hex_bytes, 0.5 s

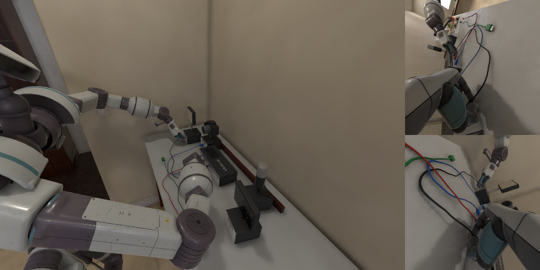R 7 773 890, 51 82 27, -31 -12 94, 0, tips 26 45 132, 28 67 134, 9 54 80. L -167 772 1238, 47 83 30, -46 -6 89, 0, tips 23 -44 135, 26 -74 137, 8 -54 92. Base. Camera 805, 0 51 86, 100 1 0

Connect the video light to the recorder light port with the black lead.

84A8067C4800800800EAC7FD75C81F7E48C781E80080085C8088077ED800800800DE38148C07EC7E87527E48008008008058007FF
